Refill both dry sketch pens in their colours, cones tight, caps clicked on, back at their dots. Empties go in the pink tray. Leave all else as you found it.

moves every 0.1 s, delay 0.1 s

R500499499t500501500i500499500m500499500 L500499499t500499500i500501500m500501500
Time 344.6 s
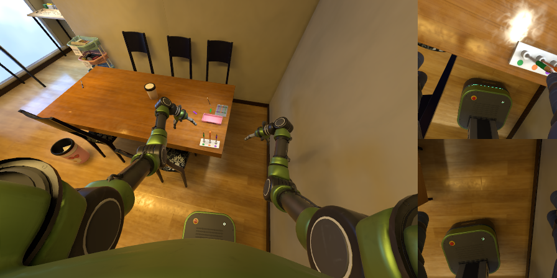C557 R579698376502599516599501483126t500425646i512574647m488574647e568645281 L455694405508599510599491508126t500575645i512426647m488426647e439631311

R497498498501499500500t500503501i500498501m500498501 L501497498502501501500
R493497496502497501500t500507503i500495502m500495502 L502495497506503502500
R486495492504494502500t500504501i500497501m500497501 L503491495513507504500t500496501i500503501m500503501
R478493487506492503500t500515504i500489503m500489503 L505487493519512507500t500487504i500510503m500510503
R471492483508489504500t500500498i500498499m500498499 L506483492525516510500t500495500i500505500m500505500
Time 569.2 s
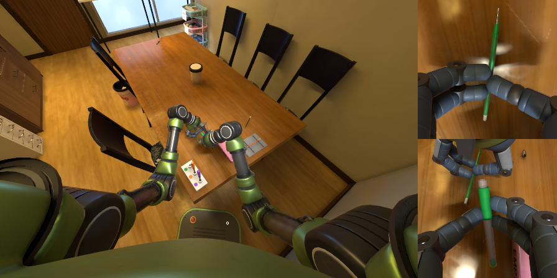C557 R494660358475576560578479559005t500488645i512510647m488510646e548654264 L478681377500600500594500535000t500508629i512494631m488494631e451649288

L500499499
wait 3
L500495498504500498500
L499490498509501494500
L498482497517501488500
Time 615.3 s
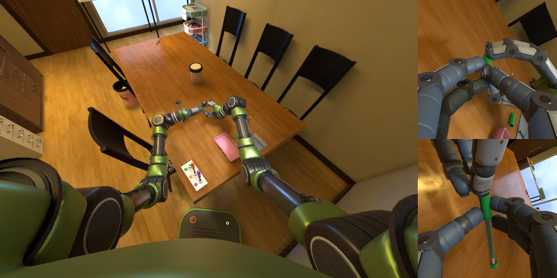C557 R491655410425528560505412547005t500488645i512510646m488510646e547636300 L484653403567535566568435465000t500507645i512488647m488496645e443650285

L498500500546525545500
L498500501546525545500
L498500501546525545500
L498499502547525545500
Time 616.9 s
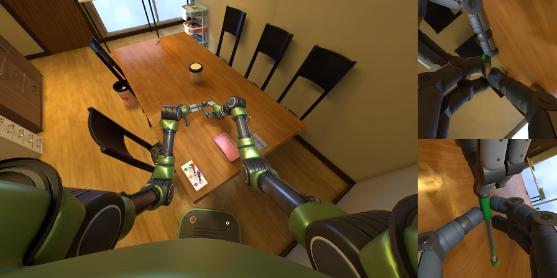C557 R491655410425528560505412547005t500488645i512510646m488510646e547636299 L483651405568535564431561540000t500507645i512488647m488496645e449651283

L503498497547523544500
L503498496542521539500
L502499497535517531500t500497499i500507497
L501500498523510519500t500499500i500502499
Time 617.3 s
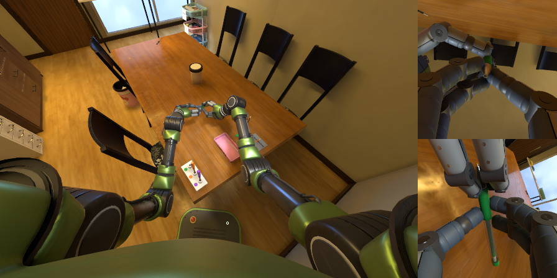C557 R491655410425528560505412547005t500488645i512509646m488510646e547636300 L484650404568537564433495574000t500508645i512489647m488496645e449654273

Lt500501500i500499500m500499500
L500500499505501503500t500502500i500498500m500497500
Lt500503499i500497500m500496500
Lt500504500i500496500m500495501
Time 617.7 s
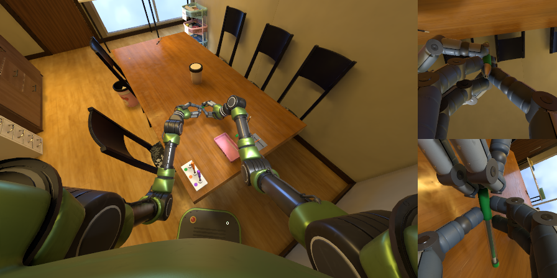C557 R491655410425528560505412547005t500488645i512509646m488510646e547636300 L484650404567535565439476576002t500510645i512487647m488495645e448655271

Lt500509500i500494500m500491501
Lt500507500i500497499m500491501
Lt500505500
Li500501500m500496501
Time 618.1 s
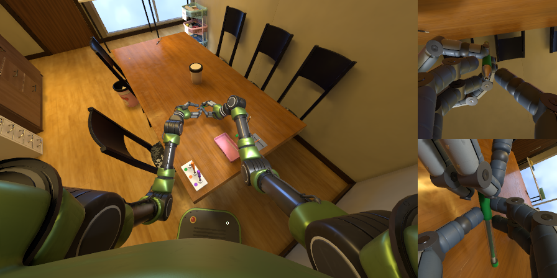C557 R491655410425528560505412547005t500488645i512510646m488510646e547636300 L484651404567535565439476575016t500517645i512482647m488486646e448655270

L501499499498500498500
L500499499490496491500
L500499500480490481500m500499500
L499499501468484470500
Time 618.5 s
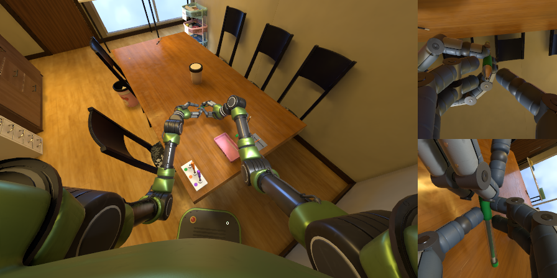C557 R491655410425528560505412547005t500488645i512510646m488510646e547636300 L484651404568535565437483575018t500518645i512483647m488484647e448655271

L498500501459479461500
L497500501454476456500
L497501501451474454500
L497502500450474454500
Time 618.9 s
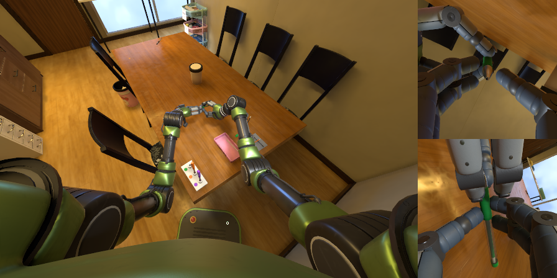C557 R491655410425528560505412547005t500488645i512510646m488510646e547636300 L483651405568534565428545552018t500518645i512483647m488483647e449653277

L498502499450475454500
L498503498450475454500
L499502498450476454500
L499503497450476454500
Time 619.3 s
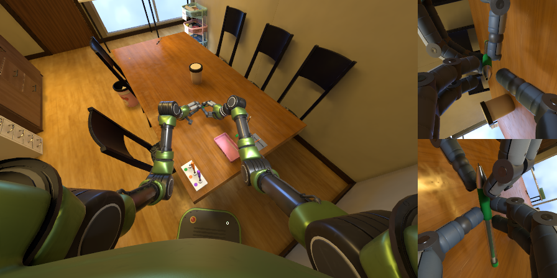C557 R493655413425528560505412547005t500488645i512510646m488510646e548636303 L484652409568534565460592494018t500518645i512483647m488483647e449650292

L500502497451476454500
L500502496451475453500
L501502496451475453500
L502501496450475453500
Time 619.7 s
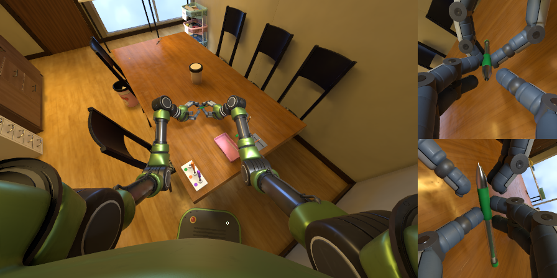C557 R493655413425528560505412547005t500488645i512510646m488510646e548636302 L484653408568534565519577440018t500518645i512483647m488483647e446646299

L502500496451476453500
L503499496451476453500
L503499496451475452500
L503498496451475452500
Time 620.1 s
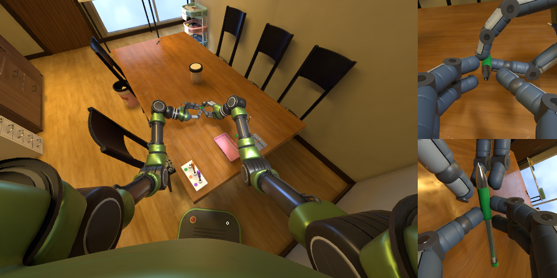C557 R491655409425528560505412547005t500488645i512510646m488510646e547636299 L483653403567535565566513426018t500518645i512483647m488483647e442645295

L503498496452476453500
L502498497457478458500
L502498497465482466500
L502498498478488478500
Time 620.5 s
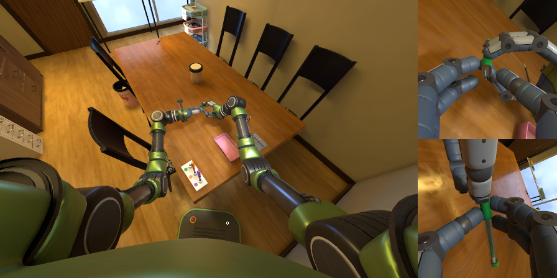C557 R491655409425528560505412547005t500488645i512510646m488510646e547636299 L484653403567535565570443458018t500518645i512483647m488483647e442649289

L501498498
L501498499497498496500
hold
hold
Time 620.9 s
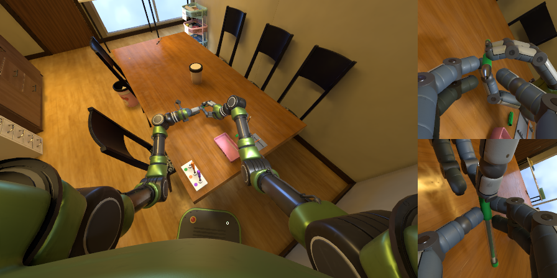C557 R491655410425528560505412547005t500488645i512510646m488510646e547636300 L484653403567535565564428473018t500518645i512483647m488483647e443650285

Lt500496500i500505499m500504500
Li500506499m500505500
Lt500496500i500506500
Lt500496500i500505500m500505500
Lt500496500i500500501m500505500
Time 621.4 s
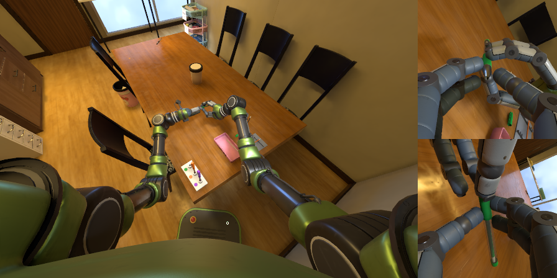C557 R491655410425528560505412547005t500488645i512510646m488510646e547636300 L484652403567535565564428473010t500515645i512488647m488487647e443650285

Lt500496500i500499500m500505500
Lt500495500m500505500
Lt500495500m500505500
Lt500499500i500504499m500501500
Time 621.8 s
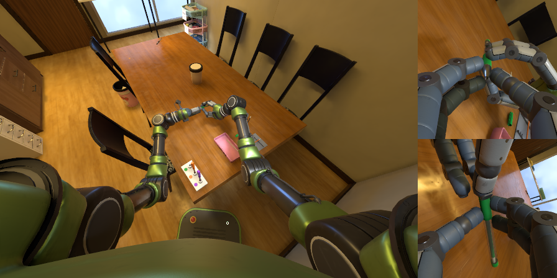C557 R491655410425528560505412547005t500488645i512510646m488510646e547636300 L484652403567535565564428473004t500510645i512487647m488492647e443650285

Lt500498498i500507497m500502498
L500500499501501501500t500496497i500509497m500503498
L500500499509504508500i500507497
L500500499518509517500t500494498i500507498
